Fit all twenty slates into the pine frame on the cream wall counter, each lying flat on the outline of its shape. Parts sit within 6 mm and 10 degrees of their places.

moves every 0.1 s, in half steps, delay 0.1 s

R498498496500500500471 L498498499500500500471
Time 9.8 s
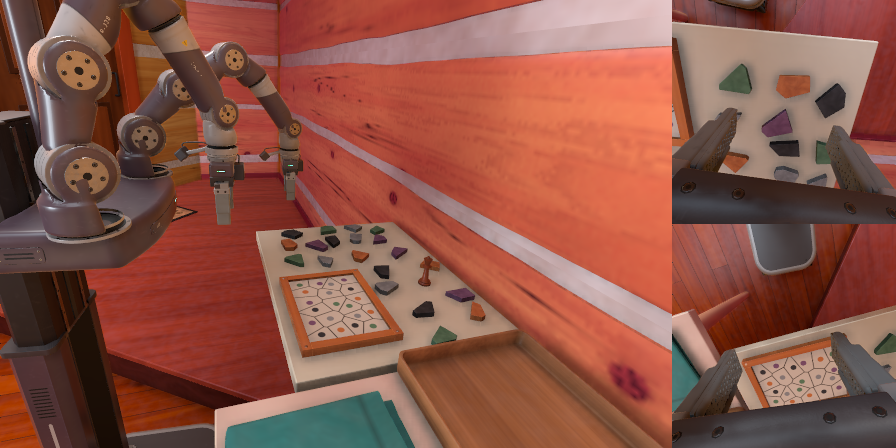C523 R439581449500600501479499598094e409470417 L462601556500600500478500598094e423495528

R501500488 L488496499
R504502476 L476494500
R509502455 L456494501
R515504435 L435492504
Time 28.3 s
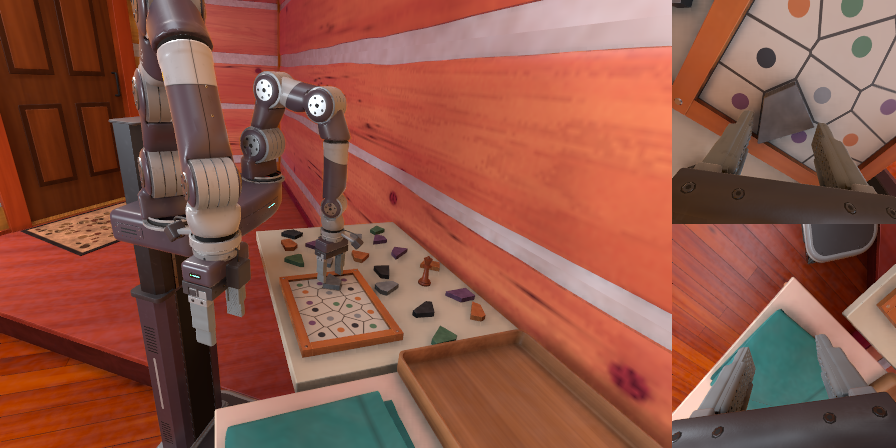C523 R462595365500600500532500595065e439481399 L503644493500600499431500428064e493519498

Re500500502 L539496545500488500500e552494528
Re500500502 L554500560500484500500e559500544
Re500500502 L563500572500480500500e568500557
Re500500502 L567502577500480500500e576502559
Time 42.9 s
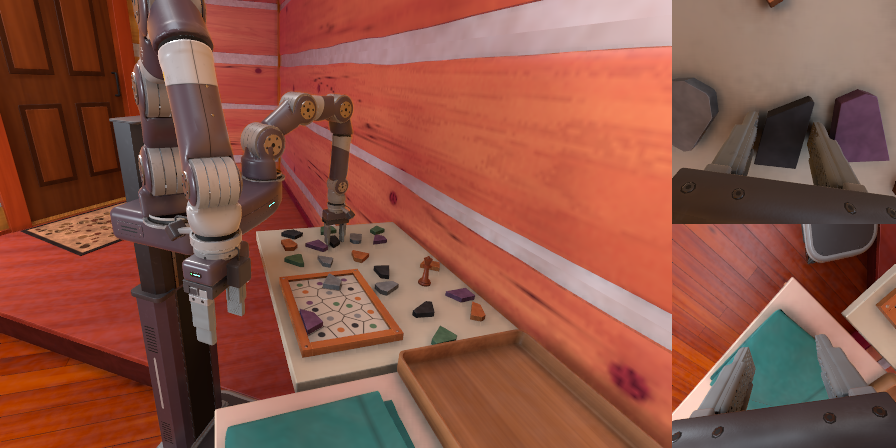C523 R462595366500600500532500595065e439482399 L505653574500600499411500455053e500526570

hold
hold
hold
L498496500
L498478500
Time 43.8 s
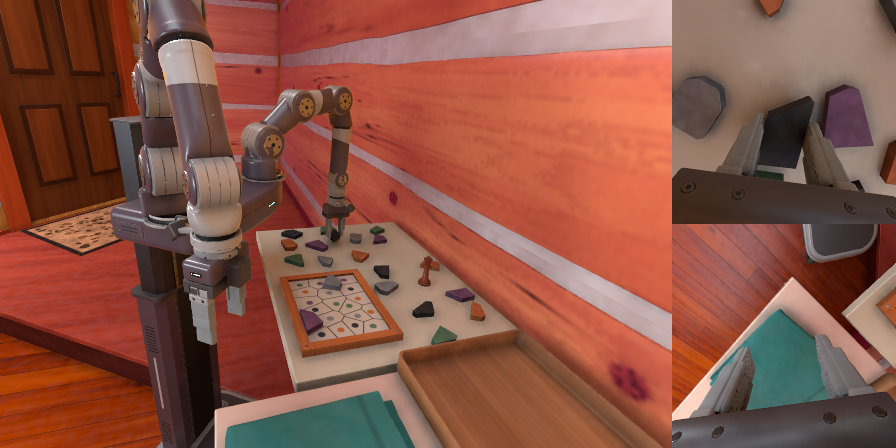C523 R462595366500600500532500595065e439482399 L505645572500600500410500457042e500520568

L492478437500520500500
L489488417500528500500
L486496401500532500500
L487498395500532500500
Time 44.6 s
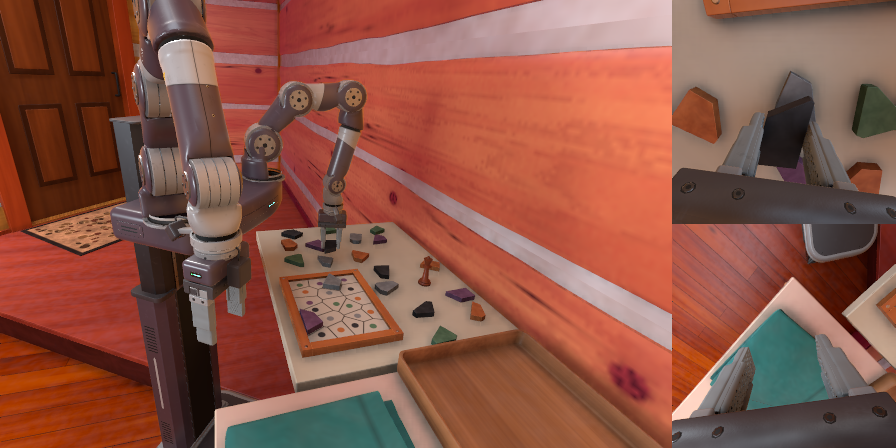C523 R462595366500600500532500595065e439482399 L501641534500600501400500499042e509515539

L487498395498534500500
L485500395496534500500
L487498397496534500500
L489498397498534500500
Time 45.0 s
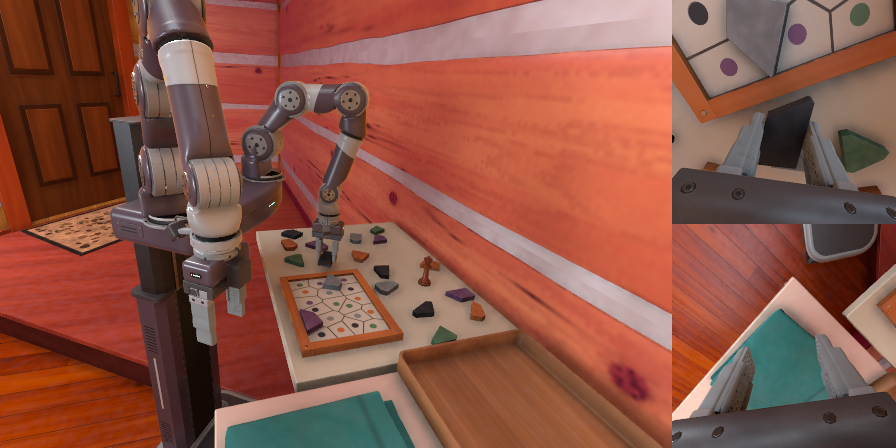C523 R462595366500600500532500595065e439482400 L499641511500600501403500524042e511515512

L489498397498534500500
L487500397498534500500
L489500399498534502500
L491498397498534502500
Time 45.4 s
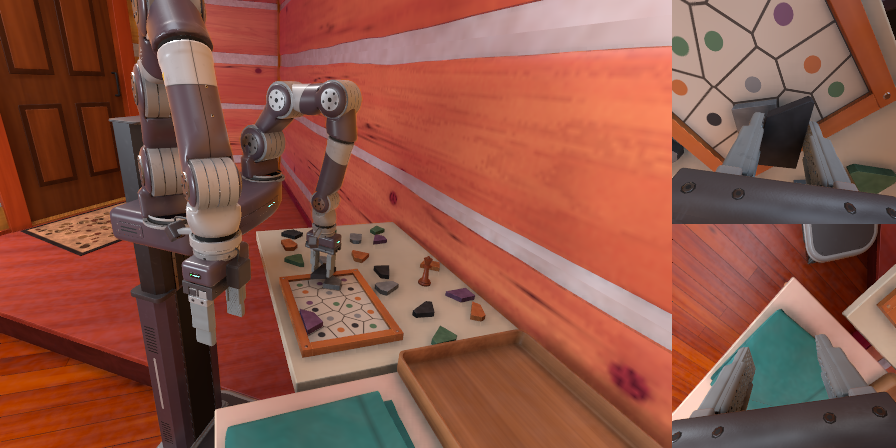C523 R462595366500600500532500595065e439482400 L496641488501600501413500549042e502515487

L491498399498534500500
L490500405498532500500
L492500413498528500500
L494504431498524500500
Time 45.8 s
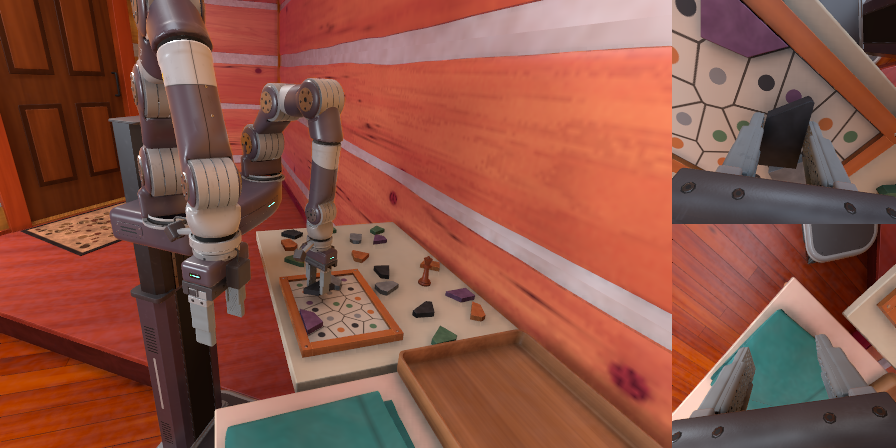C523 R462595365500600500532500595065e439482399 L494641464500600500429500570042e490515469

L495508450498518500500
L498508468498510500500
Re500500498 L499506484500506500500e490512495
L498504494e494508500
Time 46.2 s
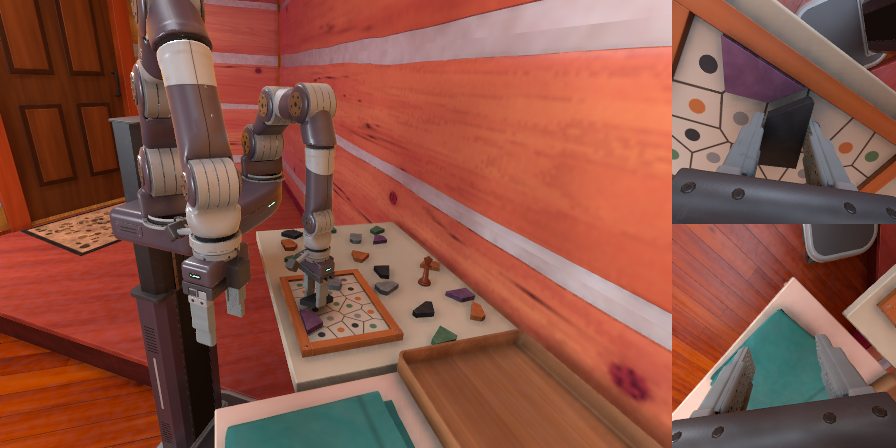C523 R462595365500600500532500595065e439482400 L493643456500600500436500576042e487517465

Le498504498
hold
hold
hold
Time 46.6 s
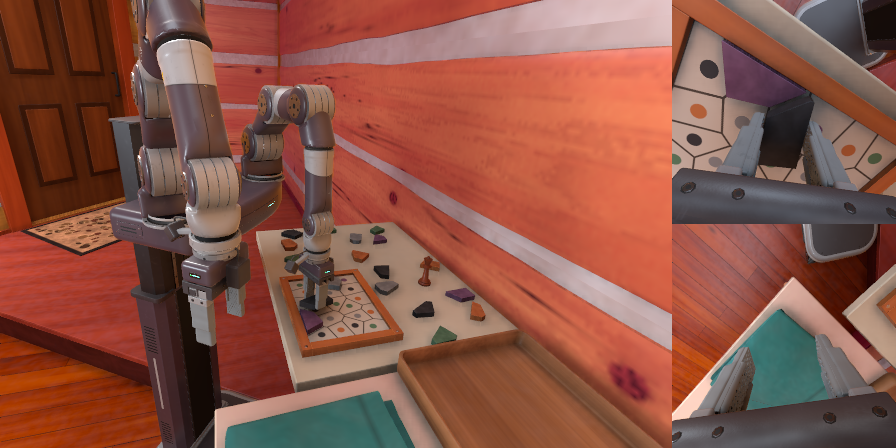C523 R462595365500600500532500595065e439482399 L493643455500600500436500577042e486518465

hold
L500498504
L500498506
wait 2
L498498502
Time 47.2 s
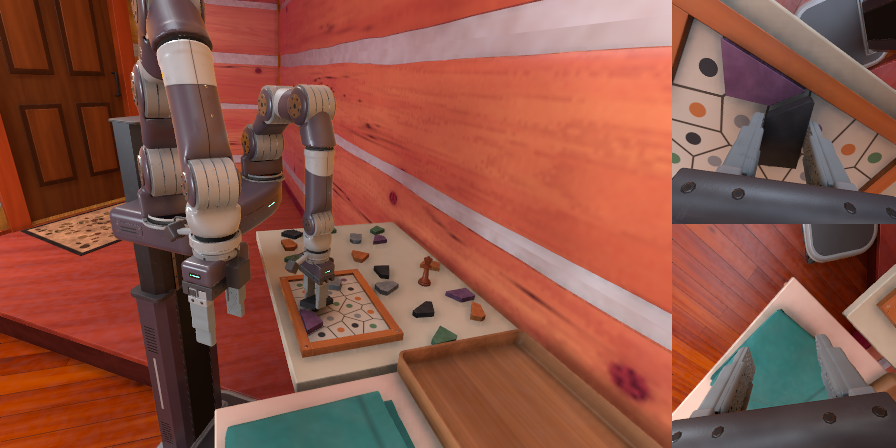C523 R462595365500600500532500595065e439482399 L493643456500600500436500577042e487518465

hold
L498500502
L498502502
L496510504
L498518504
Re500500498 L498520502e500522500
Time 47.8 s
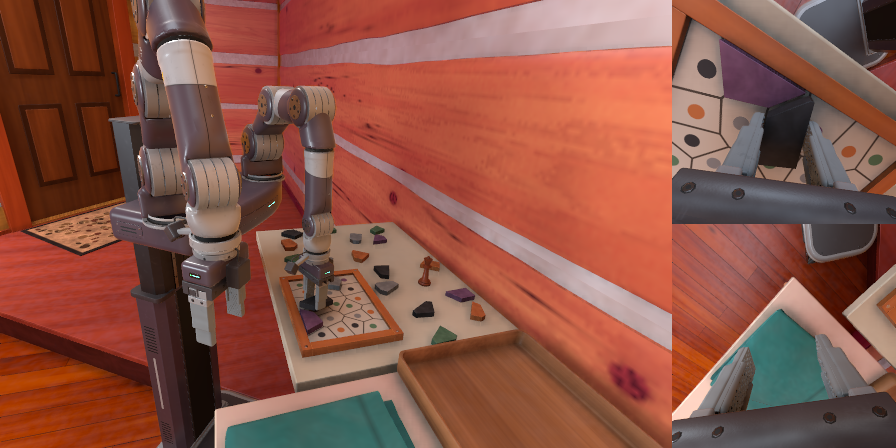C523 R462595365500600500532500595065e439482399 L493645456500600500436500577042e487520465

L498518502e500520502
Re500502500 L498510502498502498500e498512502
L500502504
L500500504500500500500
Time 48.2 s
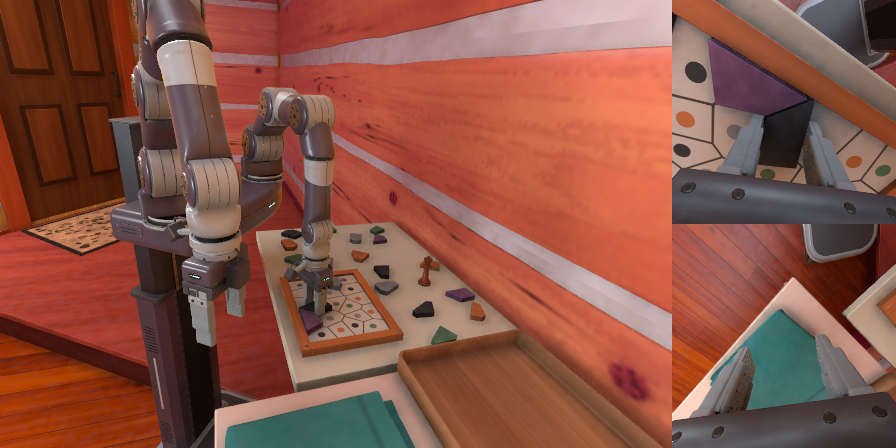C523 R462595365500600500532500595065e439482399 L493649456500600500437500577042e487523465

hold
hold
L500500502500500500510
L498500502500500500505
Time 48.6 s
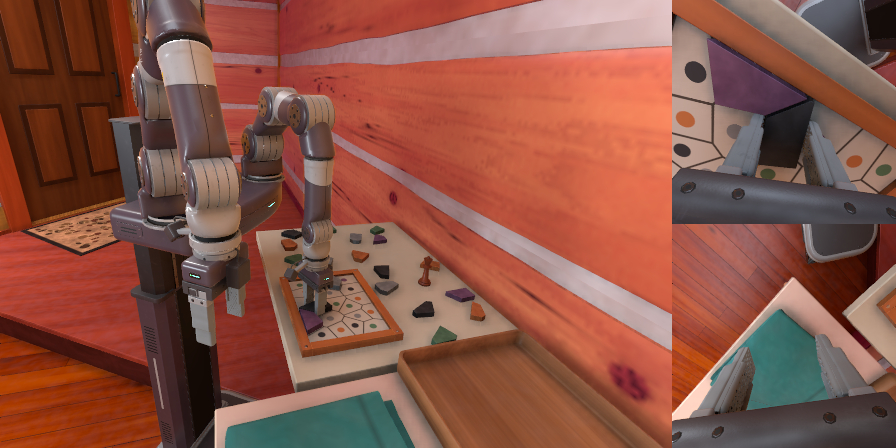C523 R462595365500600500532500595065e439482399 L493649456500600500437500577042e487523465

hold
L500498502
L500488502
L500470502
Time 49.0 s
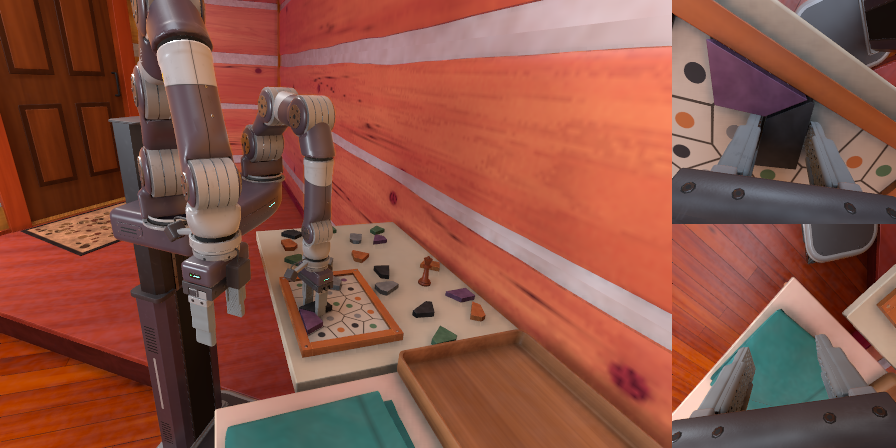C523 R462595365500600500532500595065e439482399 L493649456500600500437500577047e487523465

L500466506500504500500
L499478516500508500500
L500488532500520500512
L503496550500534500500
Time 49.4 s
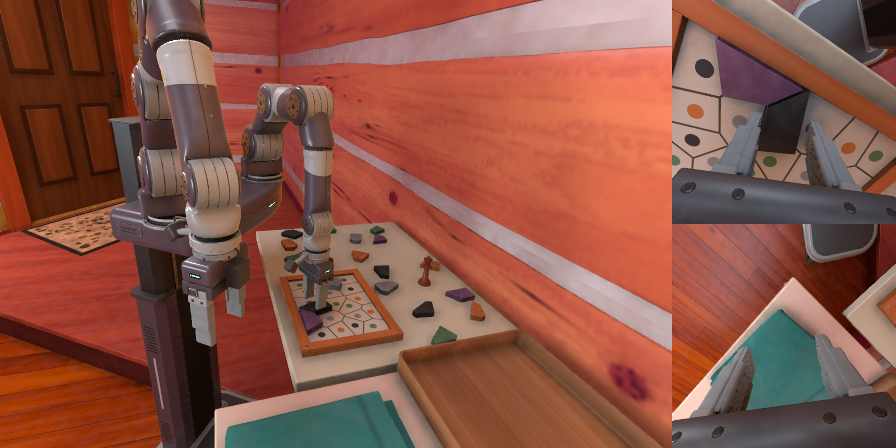C523 R462595365500600500532500595065e439482399 L493643457500600500439500579047e486518467

Re500498500 L505498573500548500500e534494528
L508498591500562500500e543496541
L510500599500568500500e546498555
L507500603500568500500e546502565
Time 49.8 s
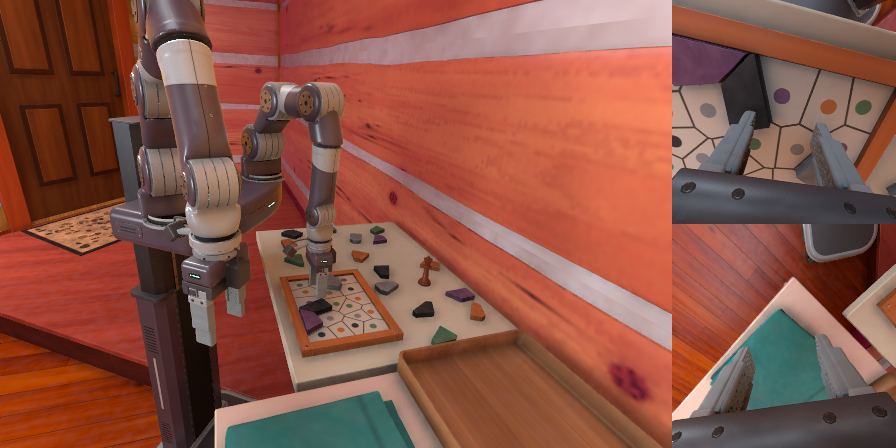C523 R462595365500600500532500595065e439482399 L495643472500600500471500596059e493516474

L507498603500570498500e547502575
L505500605500570498500e546504585
L507500605502570498500e544506595
L507500603502570498500e535504603
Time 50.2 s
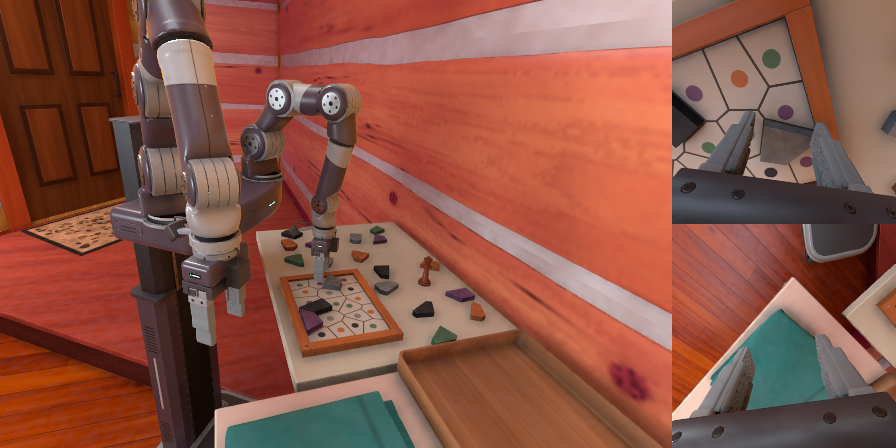C523 R462595365500600500532500595065e439482399 L497643497500600499531501595059e506517498

L507498603502570498500e527502612
L509498603502570498500e518502615
L508504597504564498500
L504512584504556498500
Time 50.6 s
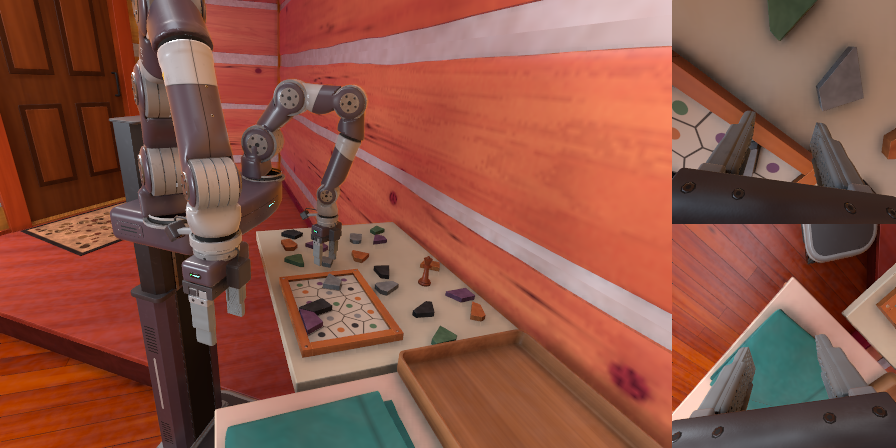C523 R462595366500600500532500595065e439481399 L499643520500600498575501566059e511518523

L504516564502542500500
L503516542502528500500
L502512524502516498500
hold
